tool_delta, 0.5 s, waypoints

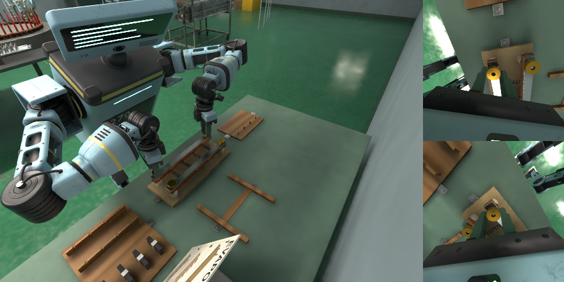R -209 594 540, 0 100 0, -43 0 90, 29. L -35 594 759, 0 100 0, 49 0 -87, 29. Base. Camera 674, -1 65 76, 100 2 0

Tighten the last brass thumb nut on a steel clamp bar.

R500500501500500596496 L500500500500500595496 B500500500
